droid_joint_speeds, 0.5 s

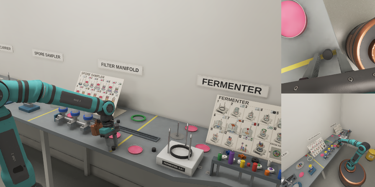R joints 1 -14 129 -17 63 -95, 492 -63 19, 5 -25 -97, -98 -20 0, 40. Base. Camera -167 -1050 745, 62 72 -33, 76 -64 3

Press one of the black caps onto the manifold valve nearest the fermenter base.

[0.00, 0.00, 0.00, 0.00, 0.00, 0.00, 1.00, 0.000, 0.000, 0.000]
